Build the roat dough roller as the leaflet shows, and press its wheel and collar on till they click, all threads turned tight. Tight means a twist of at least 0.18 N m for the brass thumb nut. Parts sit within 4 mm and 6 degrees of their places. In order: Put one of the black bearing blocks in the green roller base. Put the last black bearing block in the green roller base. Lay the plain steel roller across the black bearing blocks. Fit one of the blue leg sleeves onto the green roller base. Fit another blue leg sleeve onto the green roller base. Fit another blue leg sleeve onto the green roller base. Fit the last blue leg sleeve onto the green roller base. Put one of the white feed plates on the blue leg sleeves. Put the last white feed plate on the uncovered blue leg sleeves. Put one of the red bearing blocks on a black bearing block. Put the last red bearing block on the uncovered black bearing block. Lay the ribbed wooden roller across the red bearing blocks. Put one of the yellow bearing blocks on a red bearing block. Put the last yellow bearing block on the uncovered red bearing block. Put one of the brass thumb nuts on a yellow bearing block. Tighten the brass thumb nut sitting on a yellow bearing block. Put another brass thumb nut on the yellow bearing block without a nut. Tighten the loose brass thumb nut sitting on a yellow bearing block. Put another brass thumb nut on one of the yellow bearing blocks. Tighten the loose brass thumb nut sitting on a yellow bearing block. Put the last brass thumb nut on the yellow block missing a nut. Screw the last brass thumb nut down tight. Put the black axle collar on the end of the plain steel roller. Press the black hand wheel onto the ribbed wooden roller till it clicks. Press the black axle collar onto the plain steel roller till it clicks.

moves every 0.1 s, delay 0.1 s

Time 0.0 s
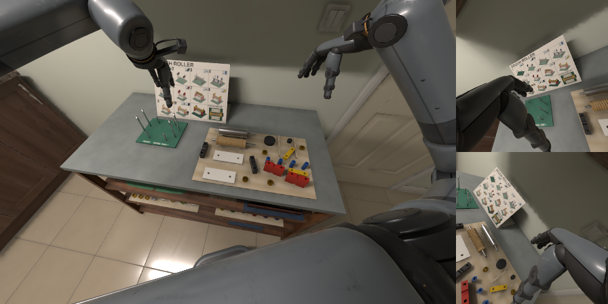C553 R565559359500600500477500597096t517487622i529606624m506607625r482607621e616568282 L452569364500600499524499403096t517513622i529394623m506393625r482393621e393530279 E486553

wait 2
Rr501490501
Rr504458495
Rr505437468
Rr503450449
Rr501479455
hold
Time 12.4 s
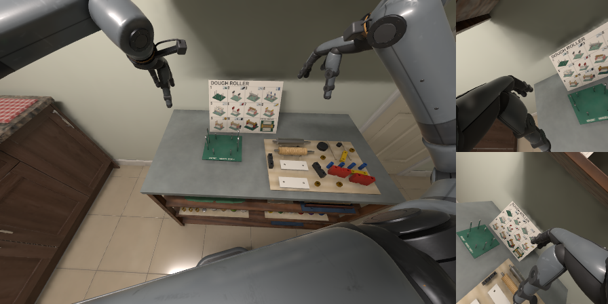C553 R565559359500600500477500597096t517487622i529606623m506607625r487540567e616568282 L452570364500600499524499403096t517513622i529394623m506393625r482393621e393530279 E486553

E434483
E411477
E408476
E427481
hold
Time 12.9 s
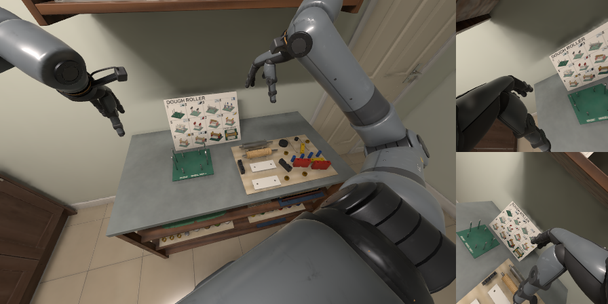C548 R521561372500600500447500585096t517487622i529606623m506607625r487540567e594570316 L412571341500600499554499416096t517513622i529394623m506393625r482393621e384532241 E467548

hold
hold
hold
hold
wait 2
R504507501
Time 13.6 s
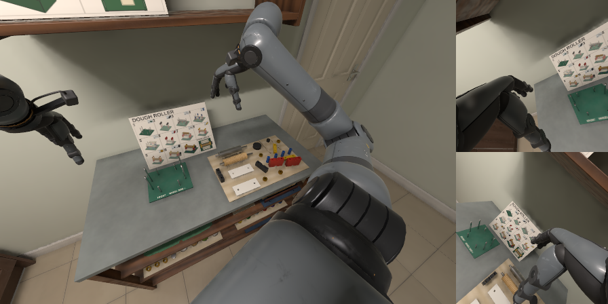C545 R499561373500600500435500576096t517487622i529606623m506607625r487540567e580570329 L397572326500600499566499425096t517513622i529394623m506393625r482393621e384533223 E459545

R509516503499500501500t500514504i500493502m500493501r500500498
R517529506497500503500t500502501i500498501m500498500r500500499
R524541509497500504500t500513503i500493502m500492500
R529550511496500504500t500497499i500501500m500500499r500500501
R532554512496500504500
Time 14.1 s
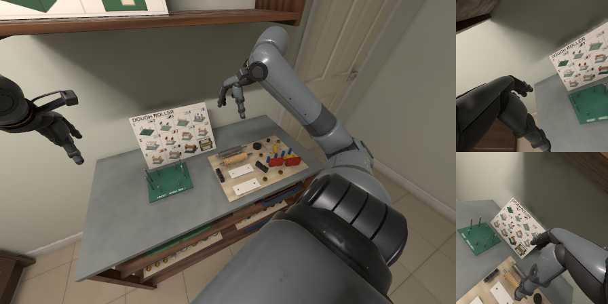C545 R506573376496600497435500576091t517494624i529602625m506602625r487540566e584582322 L397572326500600499566499425096t517513622i529394623m506393625r482393621e384533223 E459545

R532555512496500505500m500503500
R532556512496500505500
R532556512496500504500
R532555512496500504500
R532555512496500504500t500499500
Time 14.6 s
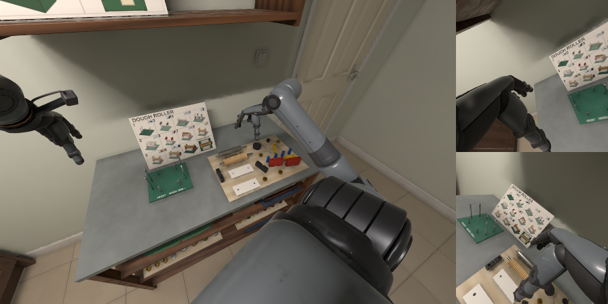C545 R525607383487598488435500576095t517491623i529603625m506603625r487540567e588600300 L397572326500600499566499425096t517513622i529394623m506393625r482393621e384533223 E459545

R532555512496500504500
R532556512496500504500
R532556512496500504500
R530555512497500504500
R527554511497500504500
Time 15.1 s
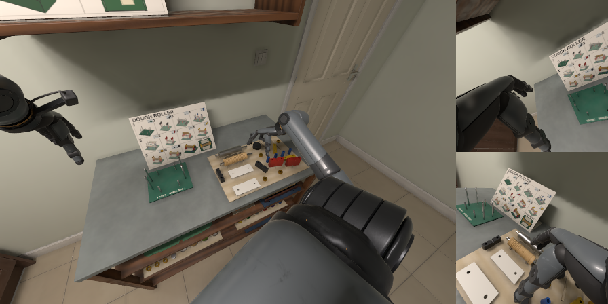C545 R541634388479596481434501575096t517490623i529603625m506603625r487540567e586604295 L397572326500600499566499425096t517513622i529394623m506393625r482393621e384533223 E459545

R520552507
R512547504499500501500
R506535502
R502521501
R501510500
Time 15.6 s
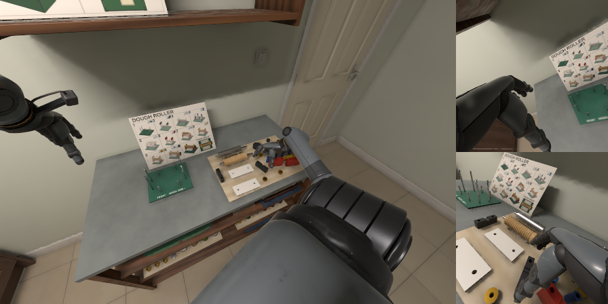C545 R550660391474594477434500575096t517491623i529603625m506603625r487540567e581607298 L397572326500600499566499425096t517513622i529394623m506393625r482393621e384533223 E459545

R500503500
R500501500
hold
hold
hold
R499505499500501500500
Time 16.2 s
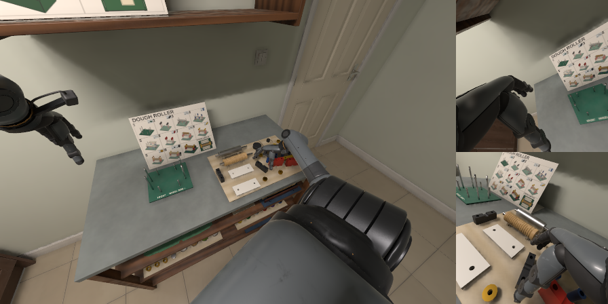C545 R550663391475594477434500575096t517491623i529603625m506603625r487540567e580608298 L397572326500600499566499425096t517513622i529394623m506393625r482393621e384533223 E459545

R499512499
R499515499
R500514500
R500511500
R500507500
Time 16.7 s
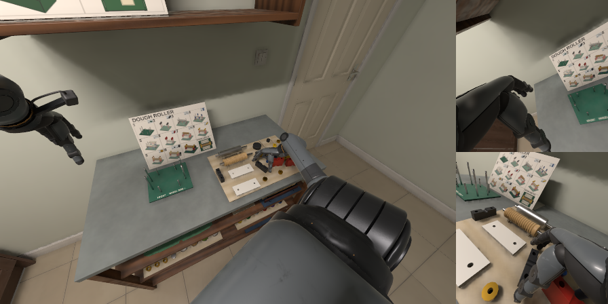C545 R550669391474594477434500575096t517491623i529603625m506603625r487540567e578609299 L397572326500600499566499425096t517513622i529394623m506393625r482393621e384533223 E459545

hold
hold
hold
Rt500506501i499495500m500495500
Rt500511501i499489500m500489500
Rt500511501i499489500m500488500
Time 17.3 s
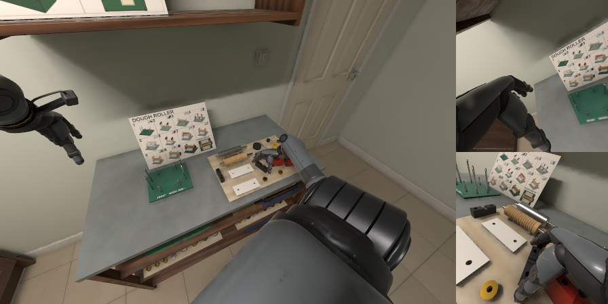C545 R550671391474594477434500575093t517492623i529601625m506602625r487540567e578609299 L397572326500600499566499425096t517513622i529394623m506393625r482393621e384533223 E459545

Rt500499500i500499500m500501500
Rt500504502m500501500r500500499
Rt500505502i500500501m500499500r500500497
Rt500507501i500496501m500495500
Rt500507501m500495500r500500497
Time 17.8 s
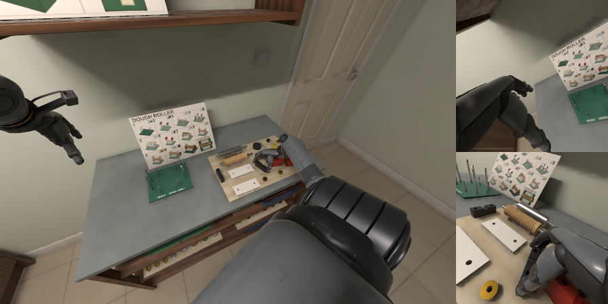C545 R550671391474594477434500575081t517499625i528595625m506596625r487540566e578609299 L397572326500600499566499425096t517513622i529394623m506393625r482393621e384533223 E459545

Rt500507501i500495500m500495500
Rt500508501i500495500m500495500r500501498
Rt500509501i500495500m500494500r500501498
R500496500t501511501i500494501m500493500r500501498
R500489499t501512501r500501498
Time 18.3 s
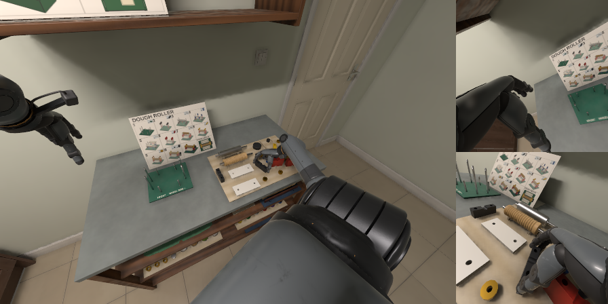C545 R550671391474594477434500575077t517501625i528593625m506594625r487541562e578609299 L397572326500600499566499425096t517513622i529394623m506393625r482393621e384533223 E459545

R499477499t501513501i500493501m500492500
R499464499t500514500i500492500r500500499
R492456499500501500500t500515500m500491499r500500499
R478456497500502501500t501517500i500491500m500490499
R463466496499503501500t501519500i499490500m500489499r500500499
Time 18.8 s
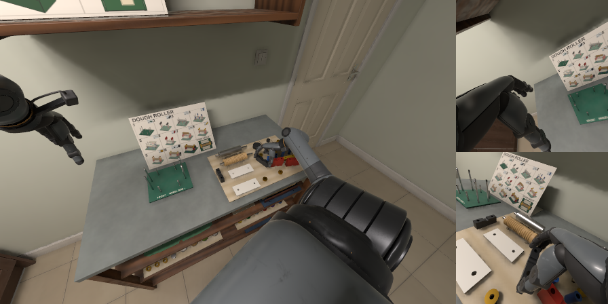C545 R548656391474594478435500576075t516502625i528592625m506593625r487542559e582607297 L397572326500600499566499425096t517513622i529394623m506393625r482393621e384533223 E459545

R449479494499504500500t501521500i499490500m500488499
R441488493500504500500t501523499i499489500r500501499
R440491493500504501500
R440490494500505501500t502525500i499489501m500487499r500501499
R440489493500505500500
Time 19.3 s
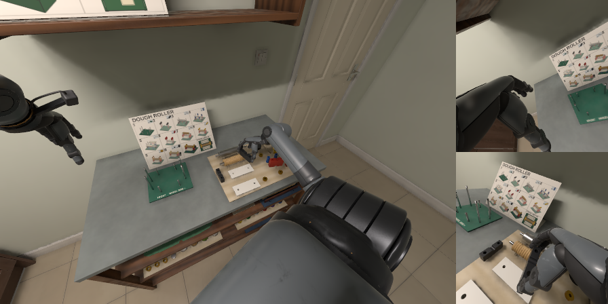C545 R522645388473594479441501581074t516502624i528591625m506593624r487543558e578610296 L397572326500600499566499425096t517513622i529394623m506393625r482393621e384533223 E459545

R441488493500505500500
R441489493500505500500
R441489493501505500500
R441489493501504500500
R441489493500504501500
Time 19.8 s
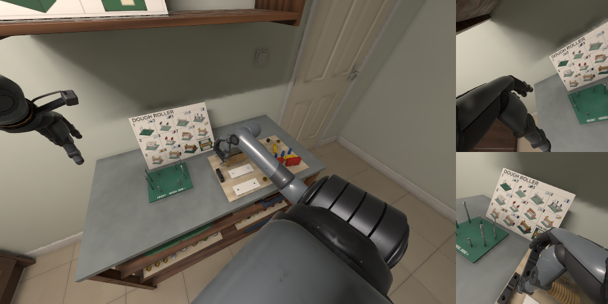C545 R489639385471594482449501586074t517502624i528591625m506593624r486543558e565615301 L397572326500600499566499425096t517513622i529394623m506393625r482393621e384533223 E459545

R441491493500505501500
R440492493500505500500
R440493493500505500500
R444495494501505500500
R451500494501504500500
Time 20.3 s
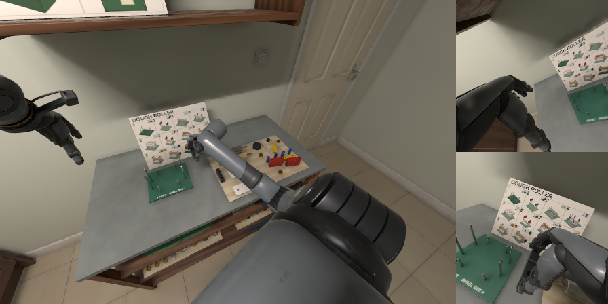C545 R456634382470594485457501590074t517502624i528591625m506593624r486543558e544617308 L397572326500600499566499425096t517513622i529394623m506393625r482393621e384533223 E459545

R465505495
R483510498500501501500
R496510500
R501506499
R501502499
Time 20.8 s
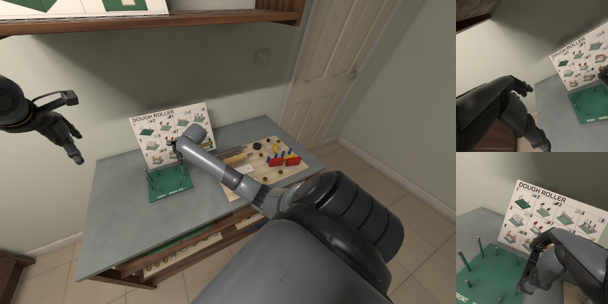C545 R440637381469594486461501592074t517502624i528591625m506593624r486543558e533617310 L397572326500600499566499425096t517513622i529394623m506393625r482393621e384533223 E459545

hold
hold
R500500500
hold
hold
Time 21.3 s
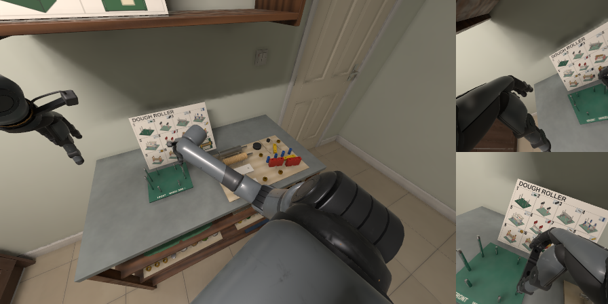C545 R441638381469594486461500592074t517502624i528591625m506593624r486543558e533617309 L397572326500600499566499425096t517513622i529394623m506393625r482393621e384533223 E459545

hold
R499499499502500497500
R498500498504500496500
R499503498503500497500
R500507499
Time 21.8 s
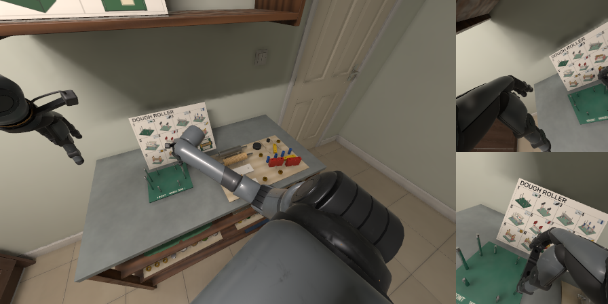C545 R440638380472595489461499592074t517502624i528591625m506593624r486543558e532617309 L397572326500600499566499425096t517513622i529394623m506393625r482393621e384533223 E459545

R500507500
R500506500
R501507500
R500507500
R500504500
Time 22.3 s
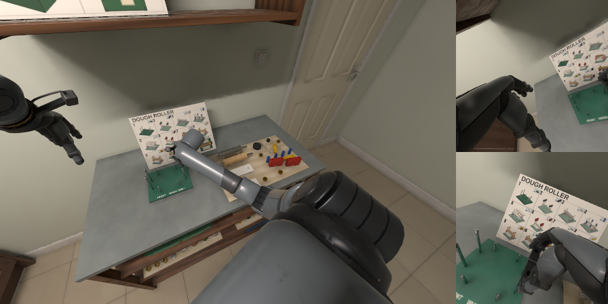C545 R440642380473596490461499592074t517502624i528591625m506593624r486543558e532618308 L397572326500600499566499425096t517513622i529394623m506393625r482393621e384533223 E459545

hold
hold
hold
R500505500
R500509499
R500507499
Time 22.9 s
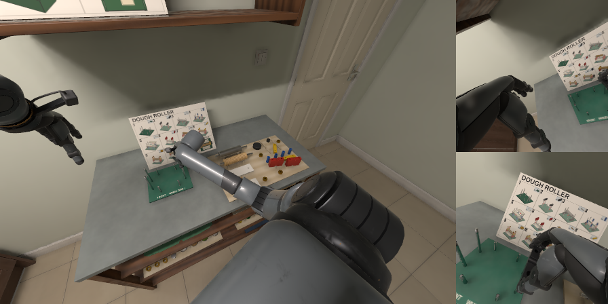C545 R440644380473596490461499592074t517502624i528591625m506593624r486543558e532618308 L397572326500600499566499425096t517513622i529394623m506393625r482393621e384533223 E459545

hold
hold
Rt501525499i500488500m500486499r500500499
R501501500
R501508500
